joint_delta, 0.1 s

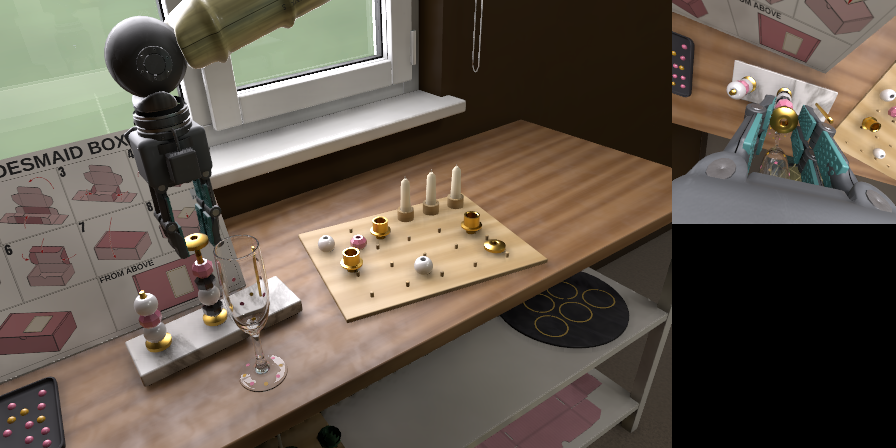R joints 106 13 69 88 107 74 -95, 761 120 937, 0 0 -100, -27 -96 0, 33. Torso joints 614. Camera 207 423 1286, 59 -62 -51, -75 -65 -8

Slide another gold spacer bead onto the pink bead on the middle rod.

R499501499501499499501487
